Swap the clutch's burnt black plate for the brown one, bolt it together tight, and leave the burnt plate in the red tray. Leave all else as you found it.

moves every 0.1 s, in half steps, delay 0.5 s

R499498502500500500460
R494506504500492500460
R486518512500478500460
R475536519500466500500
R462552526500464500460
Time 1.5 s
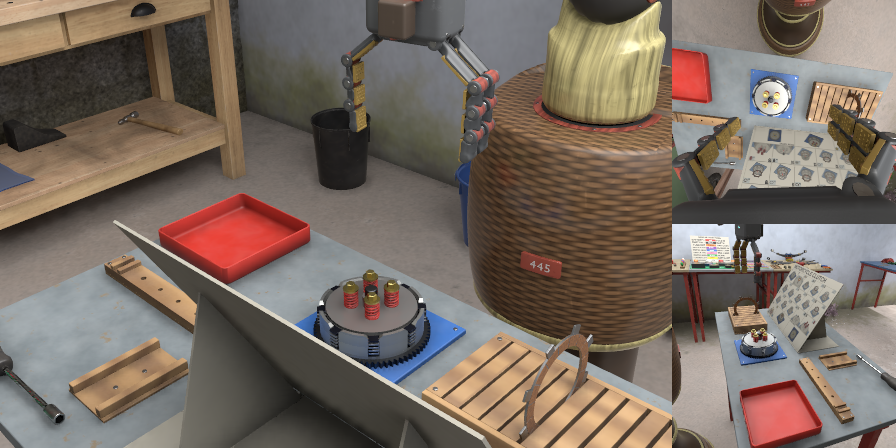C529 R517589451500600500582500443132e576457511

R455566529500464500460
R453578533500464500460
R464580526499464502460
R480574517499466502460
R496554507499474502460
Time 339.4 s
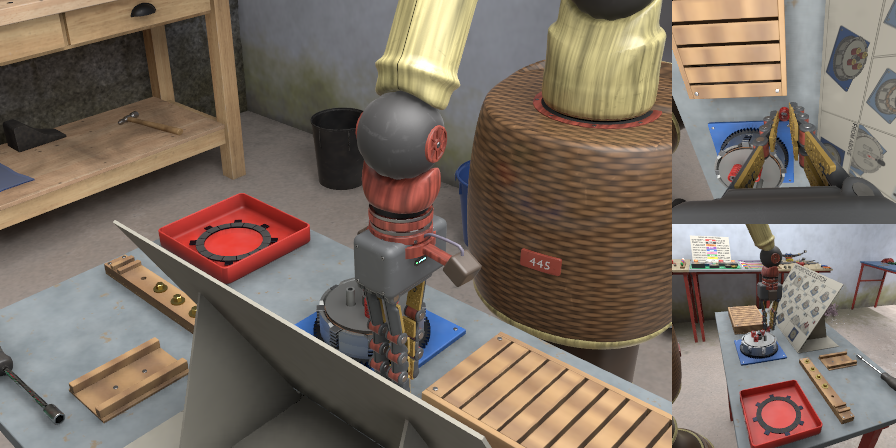C529 R512644422500600500429500429017e549487471

R456498601
R464500585
R476508566
R487516540
R494524517
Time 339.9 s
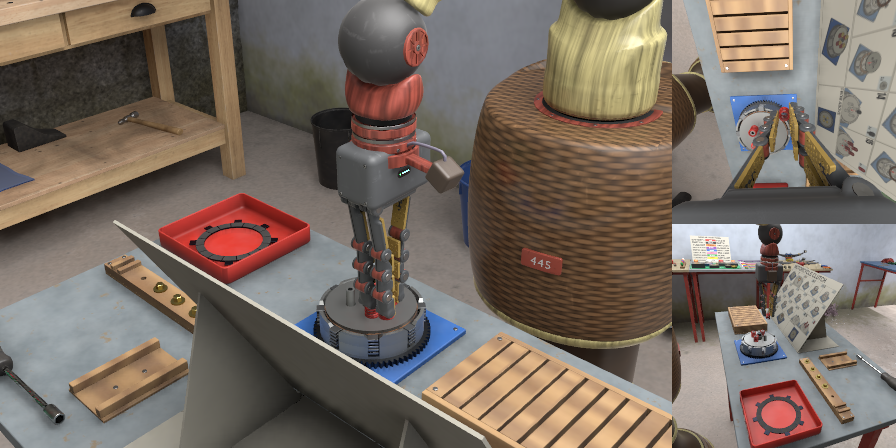C529 R507624434500600499429500429017e553475485

R501522504
R502514501
R502506501
hold
R501498503
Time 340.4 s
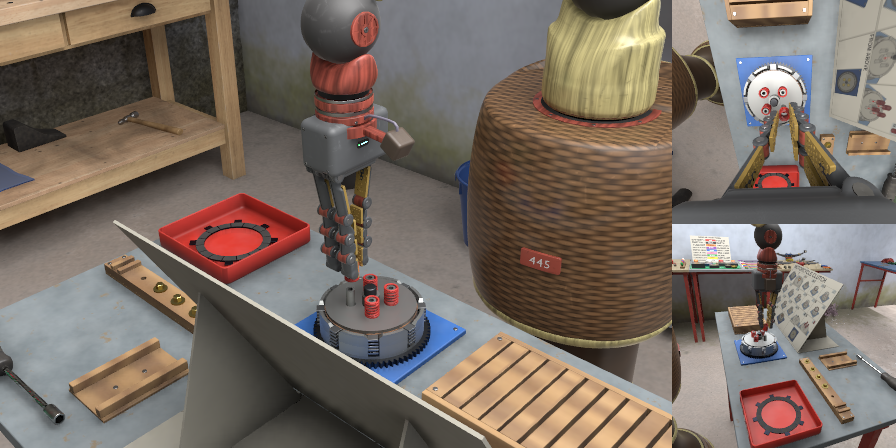C529 R499626453501600499429500429017e549474494

R503496503
hold
R499498504
hold
R498498499
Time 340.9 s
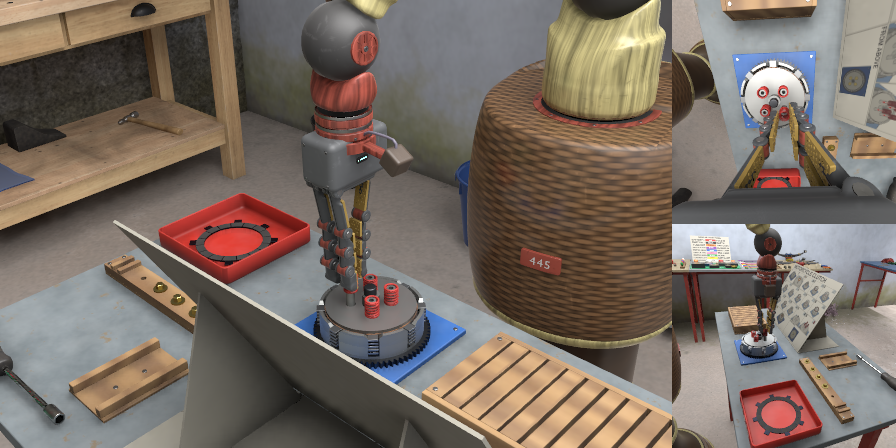C529 R499630453500600500429500429017e547476492

R499496497
R501496496
R504496499
R506498500
R506498502
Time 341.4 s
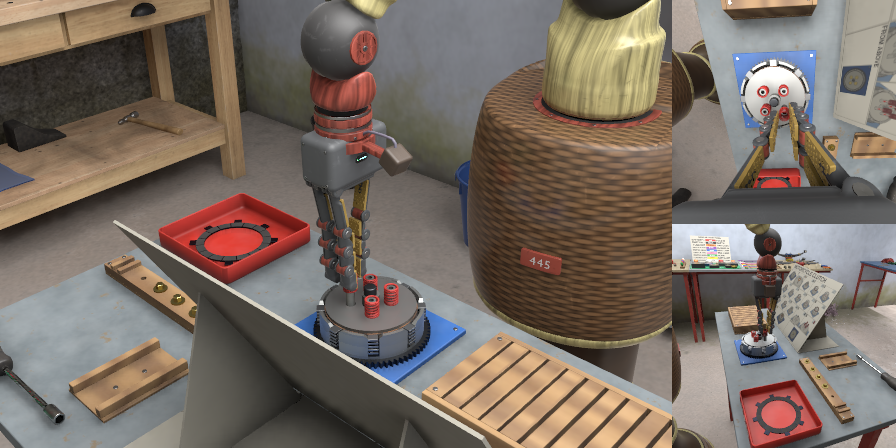C529 R498630454500600500429500429017e547476492

R501500503
R499500504
hold
hold
hold
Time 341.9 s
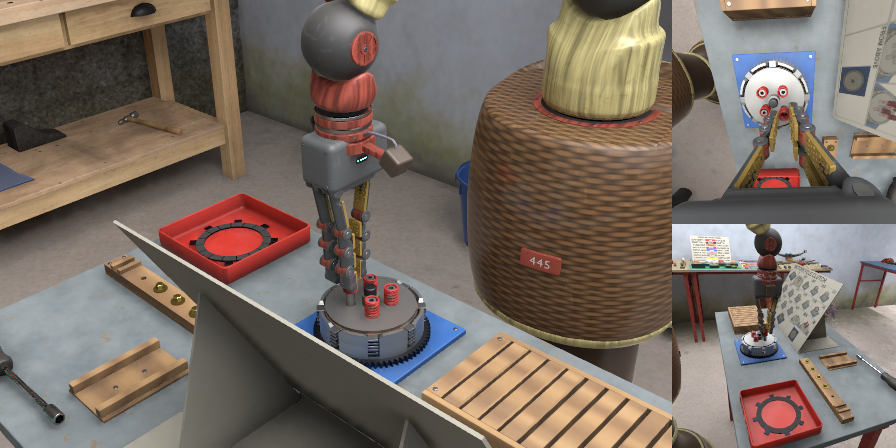C529 R499630453500600500429500429017e547476492

R502506501
R502516501
R502522501
R501516503
R501508503
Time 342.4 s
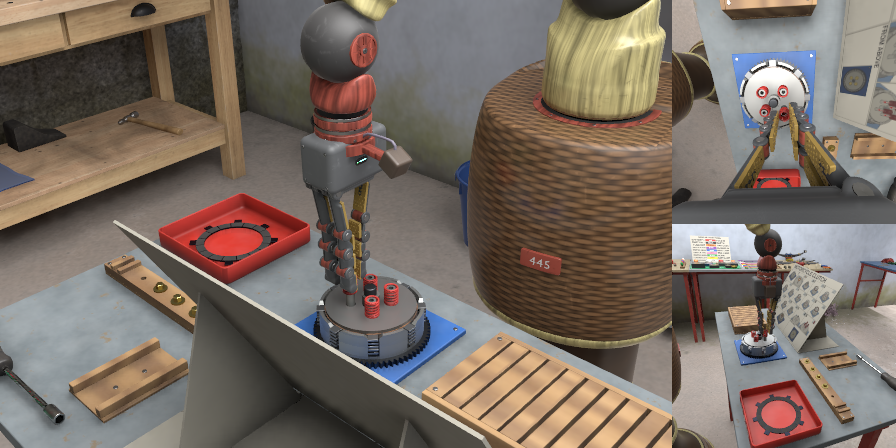C529 R498631453500600500429500429017e547476492

hold
hold
R502498501499500502510
R502498501500500500505
hold
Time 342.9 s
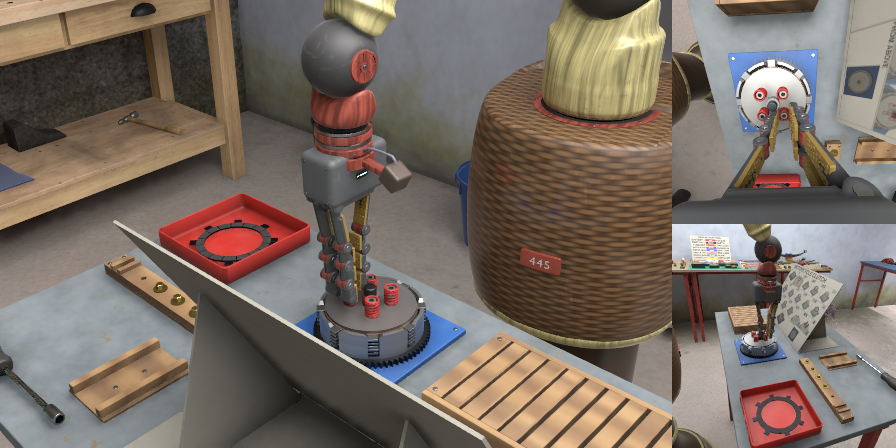C529 R498635453500600500429500429017e545479490

hold
hold
hold
R501494503
R501476503
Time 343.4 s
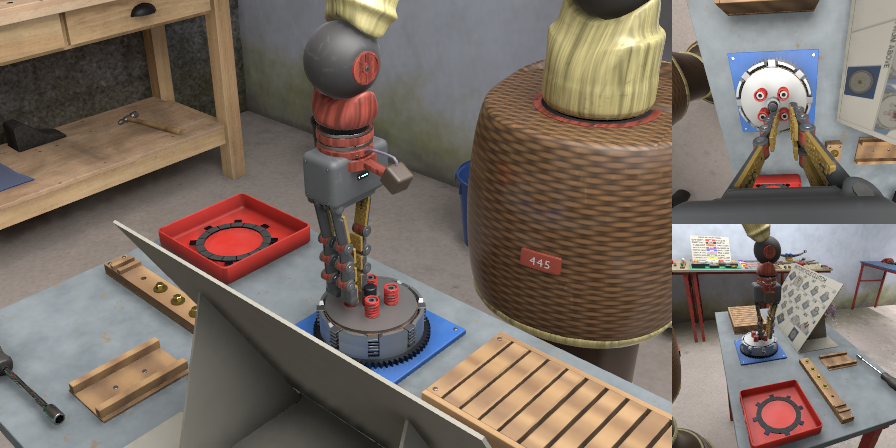C529 R499635453500600500429500429017e544479490

R496460505
R470460513
R439474524500494500500
R414492533500462500500
R402504537500426500500
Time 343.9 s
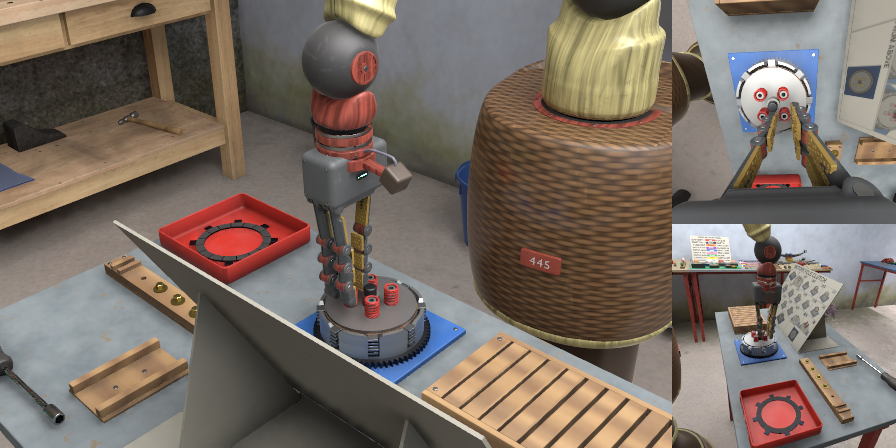C529 R499635453501600500429500429022e544479490

R398508540500408500500
R400506541499404502500
R401506539499402502500
R403508538499402502500
R402506537499402502500
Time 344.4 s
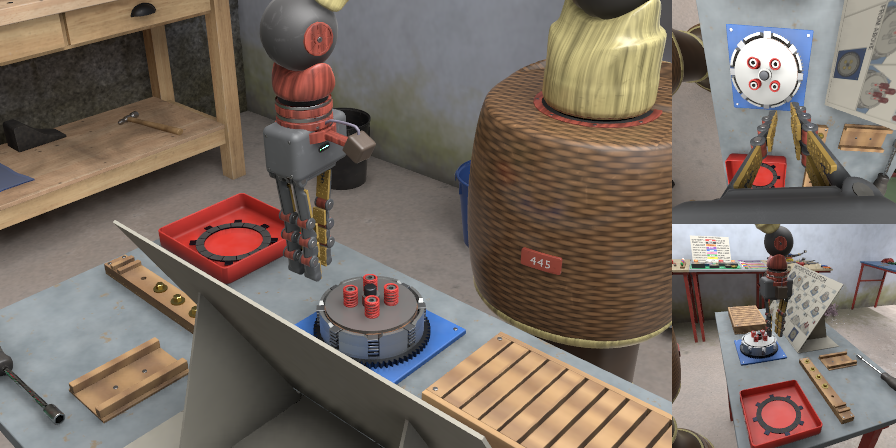C529 R485629458500600500443500418022e542477494

R402506537499402502500
R402506537499402502500
R406510537499402502500
R426522528499404504500
R450534519499410504500
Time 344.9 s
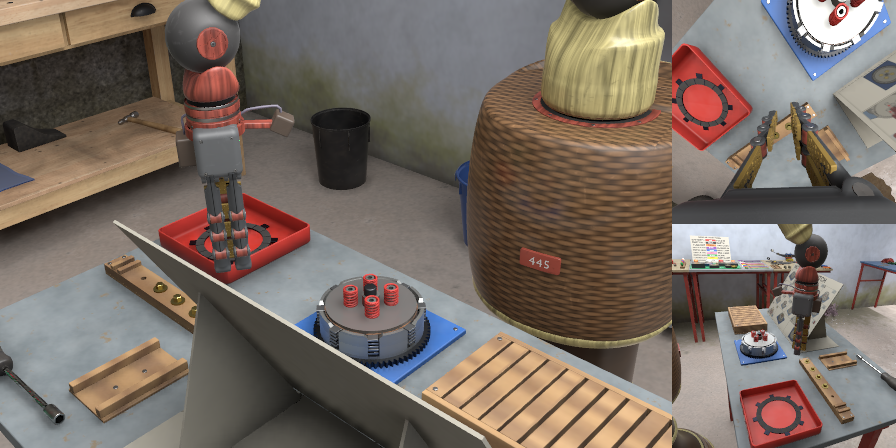C529 R458632468501600500525499403022e526486498

R478536510501442503500
R495528503501476503500
R504514499
hold
hold
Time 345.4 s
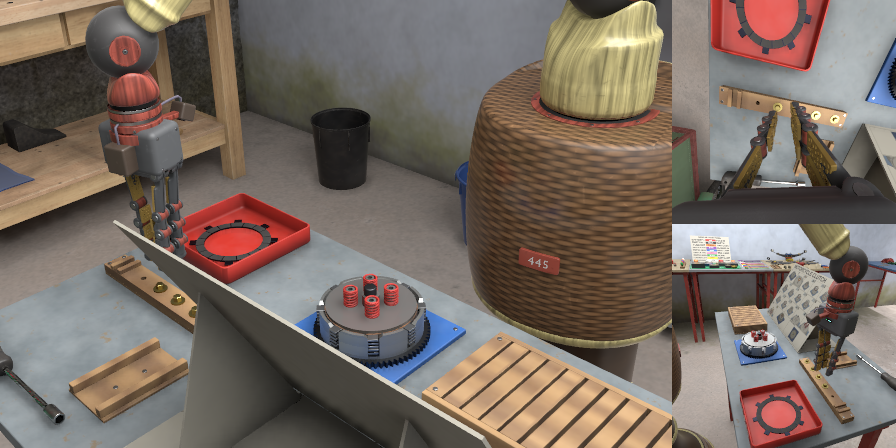C529 R435636477501600499590499457022e512497502

hold
hold
hold
R503496499
hold
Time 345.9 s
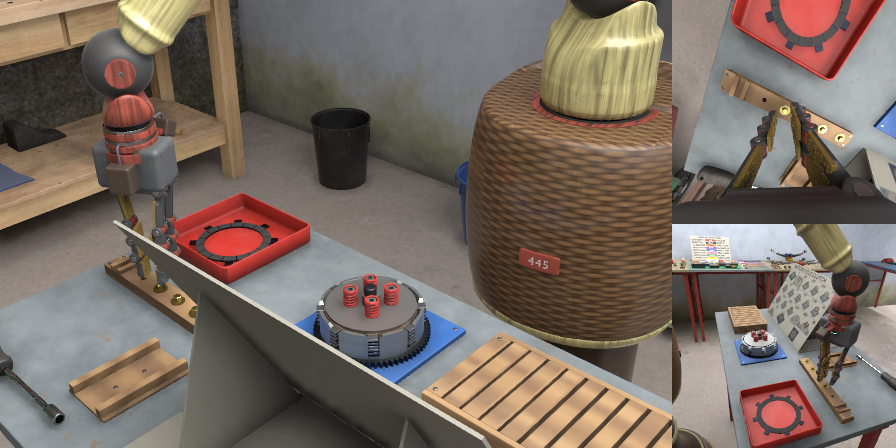C529 R433642478500600500597500474022e508502501

R504496499
R504496499
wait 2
R502504501500500500495
R502512501
R504516501
R502514501
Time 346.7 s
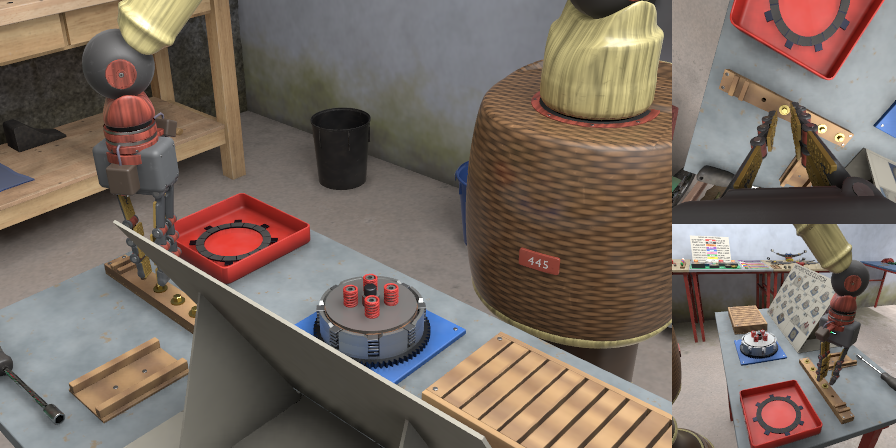C529 R433642477500600500597500474022e508502501

R502512501
R502508501
R504506501
R504504501
hold
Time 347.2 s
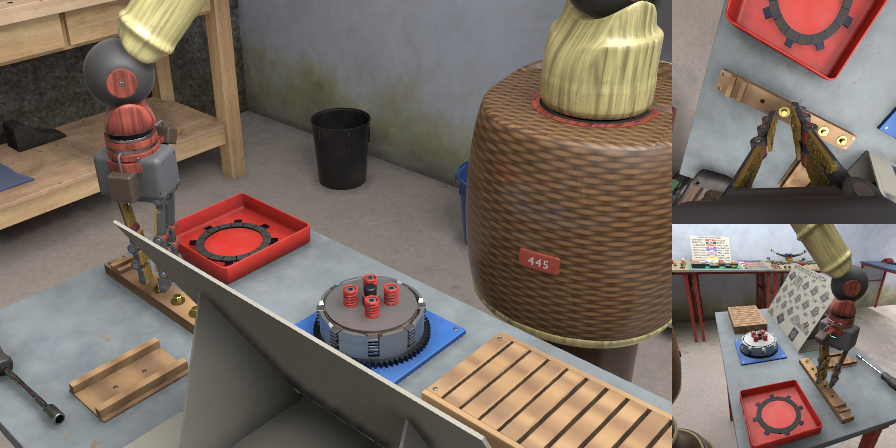C529 R433645477501600500597500474021e507504501

hold
R504502501500500500483
hold
hold
hold
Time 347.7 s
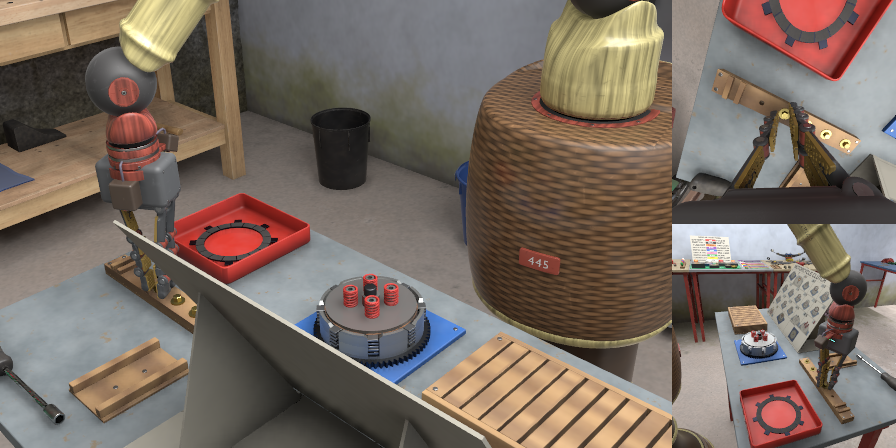C529 R433647477500600500597500474017e506506501

hold
hold
R502500501
hold
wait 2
R502494501
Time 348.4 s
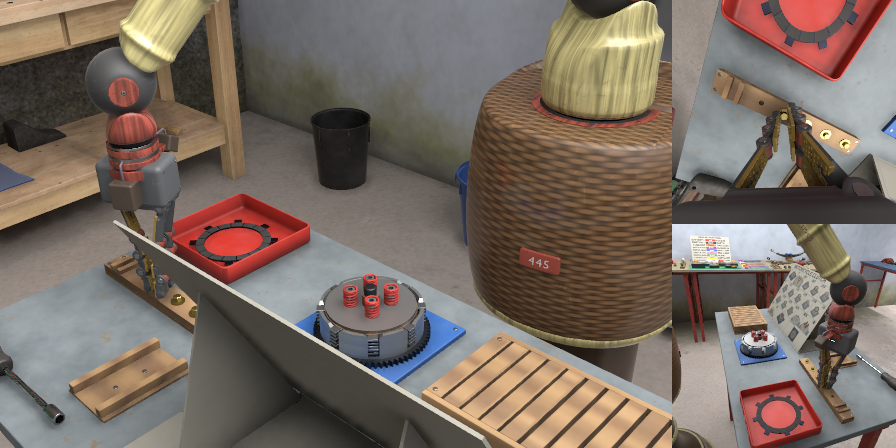C529 R433647477500600500597500474010e506506501

R502480501
R502464501
R501452503
R509440499499484502500
R523426495500456500500
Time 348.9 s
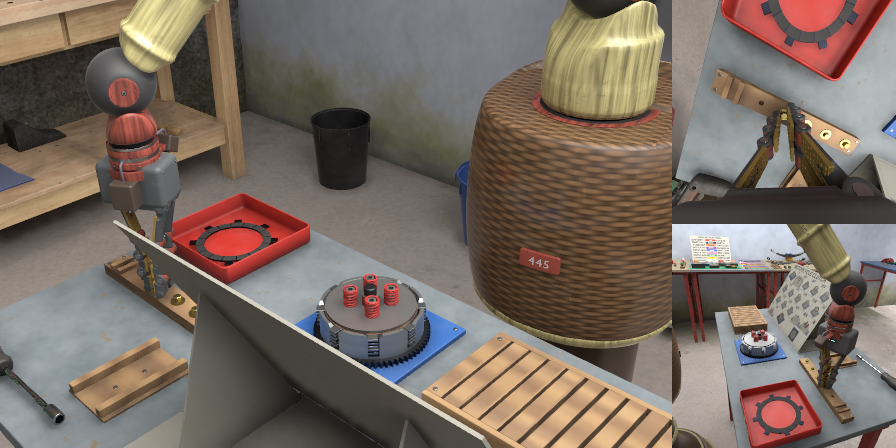C529 R433647477500600500597500474009e506506501

R547428486500436500500
R578452475501428498500
R601478468501426498500
R610486467501426498500
R608486466498428499500
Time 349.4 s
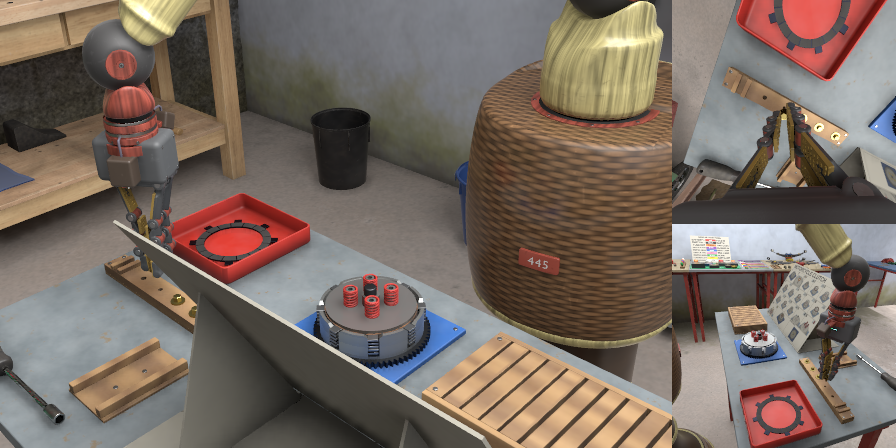C529 R434637477500600500598500482009e509500502

R609486468499428497500
R609486468501428498500
R608486466501426498500
R608486466499426497500
R609486468499428497500
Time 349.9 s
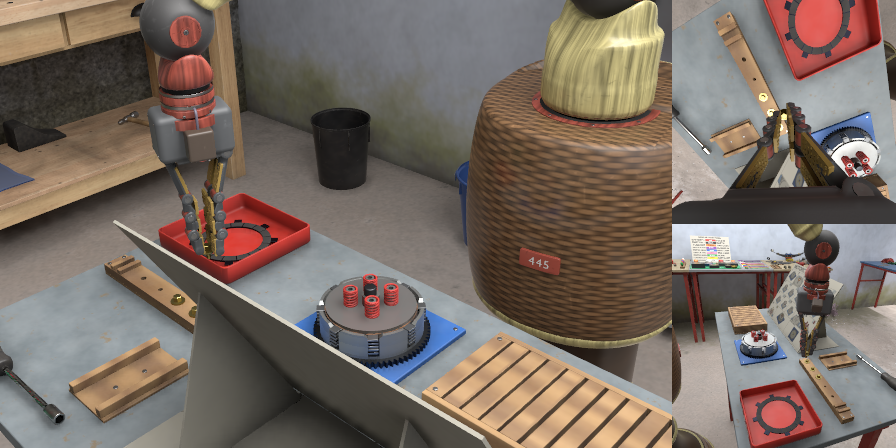C529 R456628470499600500589500545009e524486500

R607484468499428497500
R607484468499428497500
R600488470499428497500
R586492476499428497500
R563502483499442497500
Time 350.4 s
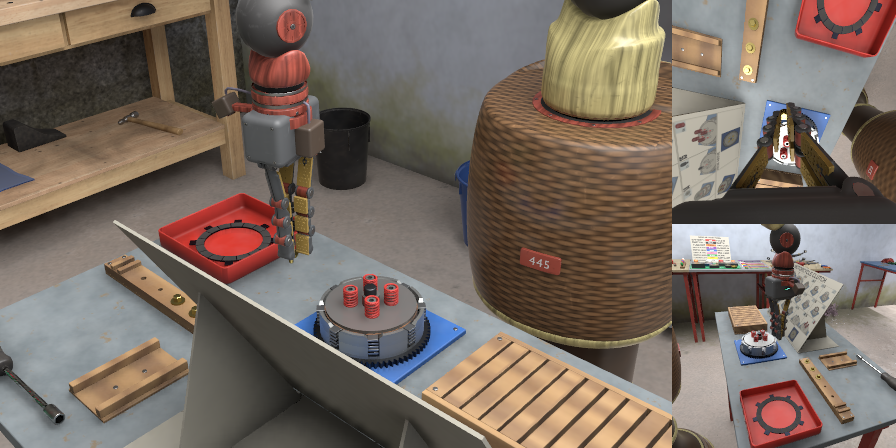C529 R483626461500600500543500590009e540477497

R535516490499470497500
R514526496
R503530499
R500522500
R501512503
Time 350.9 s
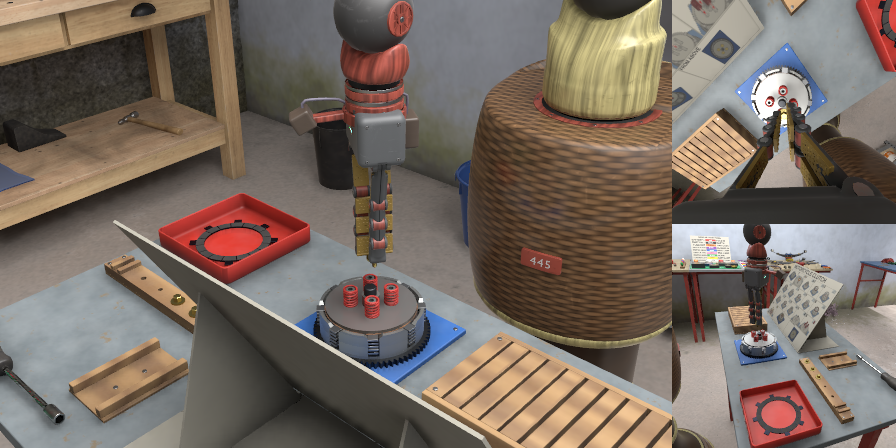C529 R508623454500600500480500598009e555471496

R501504503499500502500
hold
R501500503
R503500505
hold
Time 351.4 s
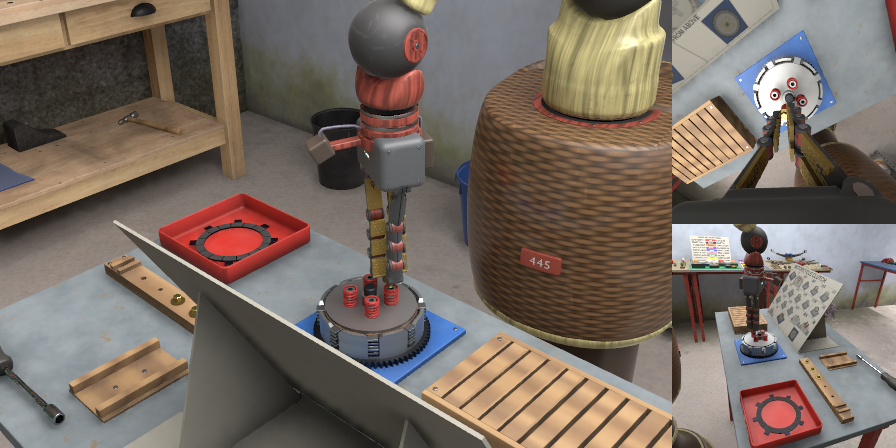C529 R511630452501600500473500596009e554473493

R501500504
R497500503
R497500501
R498500499
R501500498
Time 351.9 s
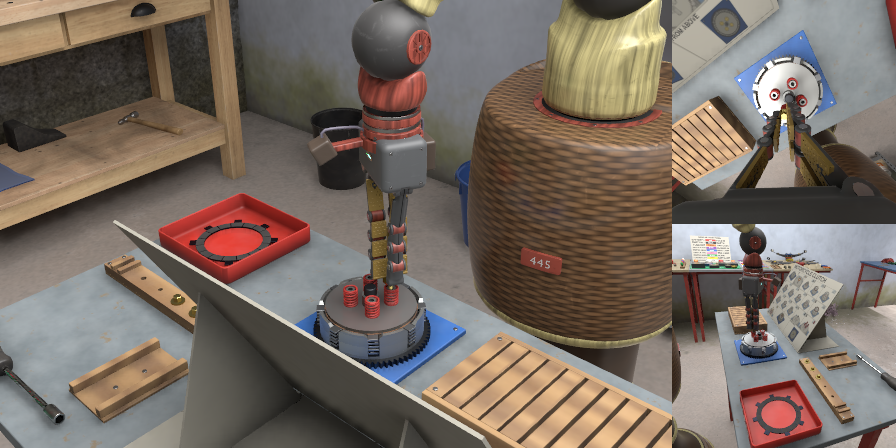C529 R511630453500600500472500596008e554473492

R503500499
R506500500
R505502504
R503504505
hold
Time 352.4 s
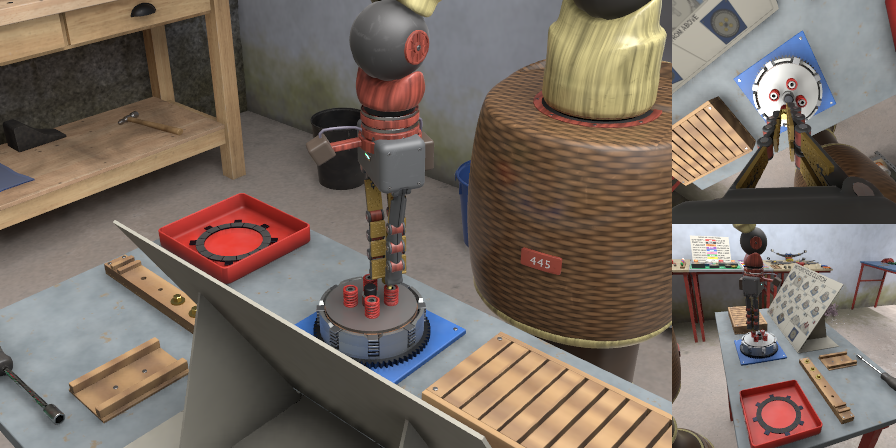C529 R511630453500600500472500596008e554474492

R501506504
hold
hold
R501502504
R503500505
